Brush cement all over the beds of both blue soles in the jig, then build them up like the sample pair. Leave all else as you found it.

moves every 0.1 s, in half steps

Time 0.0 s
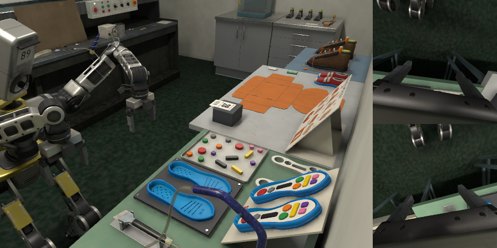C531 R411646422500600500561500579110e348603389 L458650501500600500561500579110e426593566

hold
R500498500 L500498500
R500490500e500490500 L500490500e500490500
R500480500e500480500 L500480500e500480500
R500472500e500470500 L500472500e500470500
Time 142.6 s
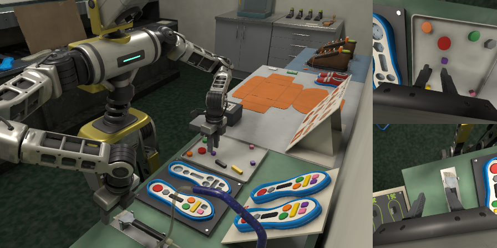C531 R453651384475596516556500583050e399573369 L530667482500600500564500576030e544607550

L511516554
L507512526500500500500
hold
L500502500
hold
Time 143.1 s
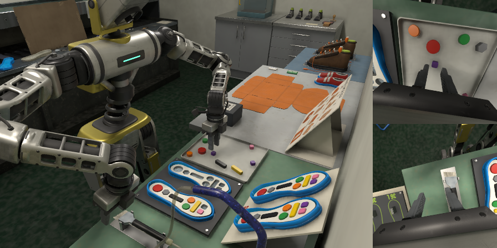C531 R453651384475596516556500583050e399573369 L531669487500600500564500576030e542604558

L500502500
L502514499
L502526499
L500528500
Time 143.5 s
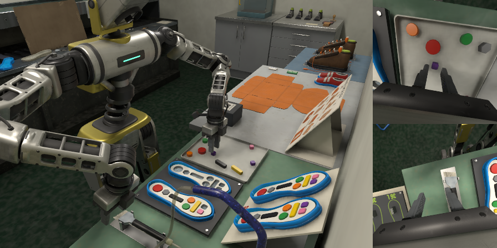C531 R453651384475596516555500583050e399573369 L531672487500600500564500577030e542605557

L500522500
L500520500
L500518500
hold
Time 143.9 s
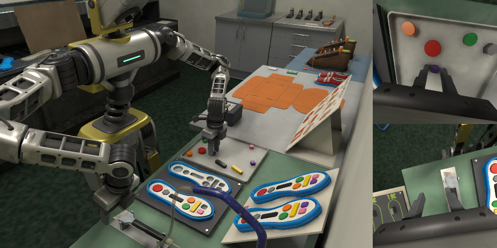C531 R453651384475596516555500583050e399573369 L531676487500600500564500576030e541607557

hold
L500500500
L500500500500500500483
hold
hold
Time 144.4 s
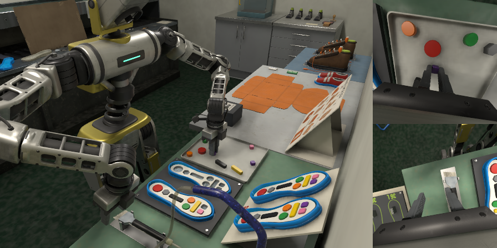C531 R453651384475596516555500583050e399573369 L531676487500600500564500576017e541607557

hold
L500490500
L500470500500500500494
L499456487
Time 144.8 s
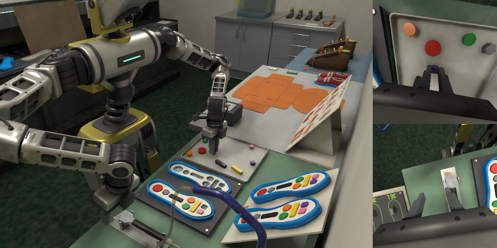C531 R453651384475596516555500583050e399573369 L531674487500600500564500576017e541606557

L492454460e515500463
L487464433500498500500e517514431
L484480412500496500500e512526411
L481494402500494500500
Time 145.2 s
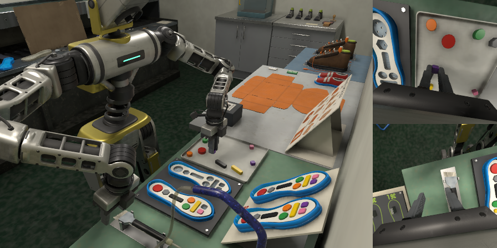C531 R453651384475596516555500583050e399573369 L529666474500600500563500577017e544609545

L479500400500494500500
L479500400
L479500400500496500500
L481500399
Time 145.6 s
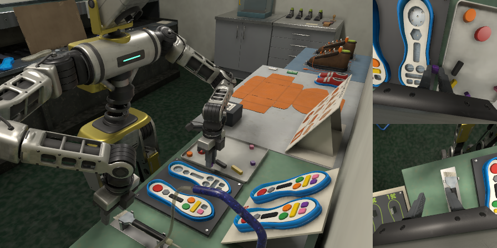C531 R453651384475596516555500583050e399573369 L524666453500600501561499580017e542614522

L481500399497496499500
L481500399497496499500
L479500400500494500500
L479500400500494500500e465482407
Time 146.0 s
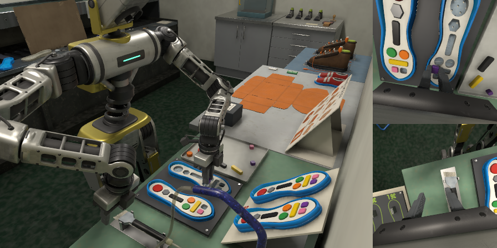C531 R453651384475596516555501583050e399573369 L520666431500600501558499582017e535614501

L482502401497494499500
L485504413
L487510436
L492510460
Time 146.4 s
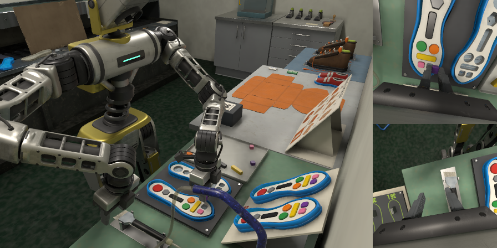C531 R453651384475596516555500583050e399573369 L516667413500600500556500583017e526610484

L497506483
hold
hold
L503510501
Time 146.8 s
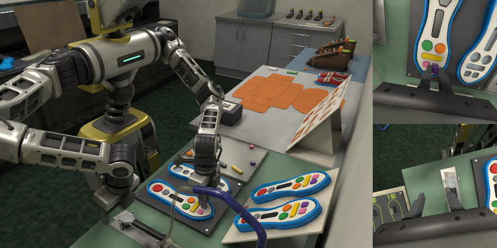C531 R453651384475596516555500583050e399573369 L516668411500600500556500583017e525610483

L502518499
L502520499
L502516499
hold
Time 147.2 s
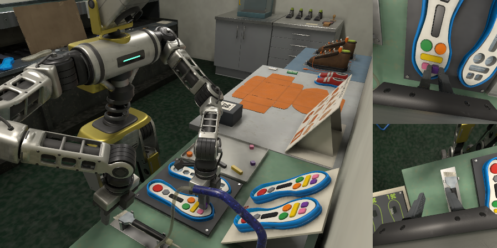C531 R453651384475596516555500583050e399573369 L516672411500600500556500583017e524611482

L500502500500500500510
L498500501500500500507
hold
L500500500
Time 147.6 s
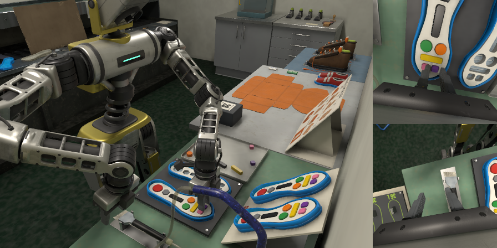C531 R453651384475596516555500583050e399573369 L516672411500600500556500583024e524611482

L502498499
L500488500
L500476500
L500472500
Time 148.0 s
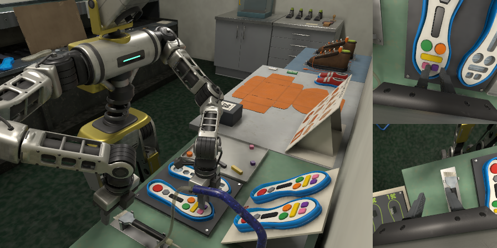C531 R453651384475596516555500583050e399573369 L516670411500600500556500583024e524610482

L500474500
L500484500
hold
hold
hold
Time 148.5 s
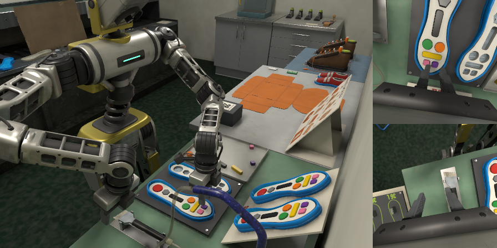C531 R453651384475596516555500583050e399573369 L516666411500600500556500583024e525609482

B500500505
B500500517
B500500529
B500500531
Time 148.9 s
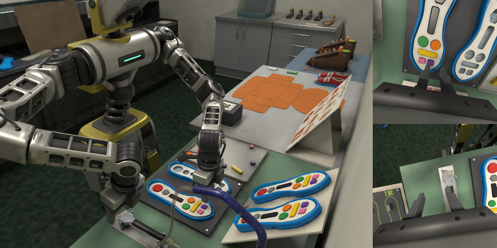C531 R458651384475596515552500586050e405573367 L520666414500600500552500585024e526609486

L501500502 B500500520
hold
hold
L499500498
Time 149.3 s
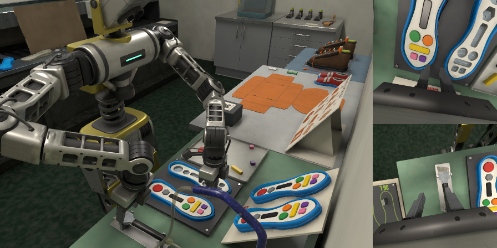C531 R462651385474596514549500587050e409573366 L523666417500600500549500587024e526609490

hold
hold
L499500530500508500523
L497500562500518500500
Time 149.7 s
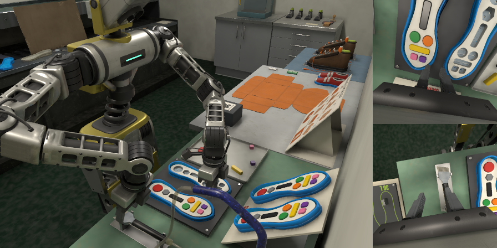C531 R461651385474596514549500587050e409573366 L522666419500600500551500586026e527610491

L496502589500526500500
L495500601500532500500
L495502610501534502500
L495500610503534501500
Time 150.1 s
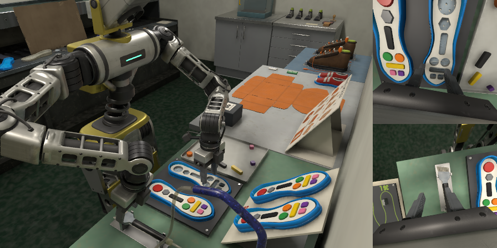C531 R461651385474596514549500587050e409573366 L522666440500600499568500573047e535614511

L495500610502534499500e529494599
L495500610500534500500
L495502610501532502500
L495502606503532501500
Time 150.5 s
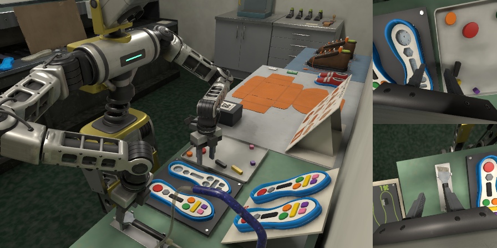C531 R462651385474596514549500587050e409573366 L521666463500600499584500554047e540613533

L495500592503534501500
L496500578500534500500
L497502571500530500500
L498506568502524499500
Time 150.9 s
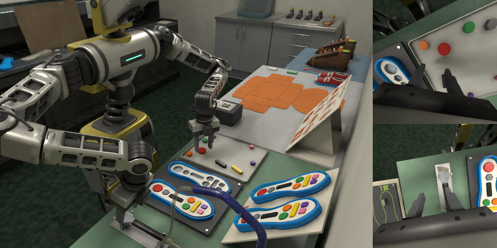C531 R461651385474596514549500587050e409573366 L520666481500600499594500533047e541608551

L498512559
L497518548501504502500
L498514528
L500504509
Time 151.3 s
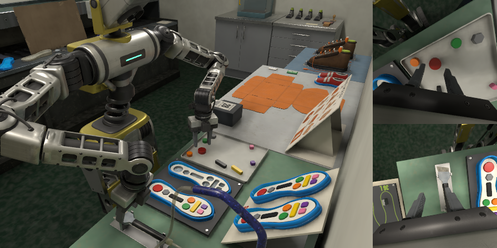C531 R461651385474596514549500587050e409573366 L519669491500600500596500527047e539605560

hold
hold
L501518502
L501536502
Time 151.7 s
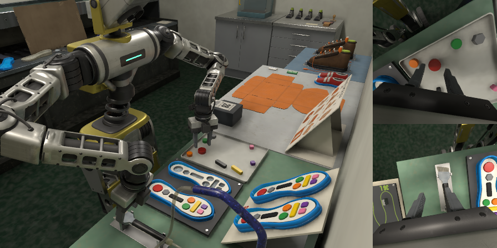C531 R461651385474596514549500587050e409573366 L519671492500600500596500527047e539605561

L501538502
L502528499
L500516500
hold
